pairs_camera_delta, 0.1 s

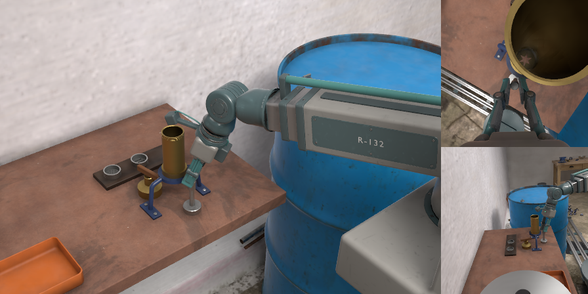R -65 66 1331, -36 68 64, 33 -55 77, 17. Camera 929, 1 -81 -58

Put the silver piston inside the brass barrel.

position x=+1 y=-3 z=-2 rotation rx=+0.0 ry=-0.4 rz=-0.3 grip=-8
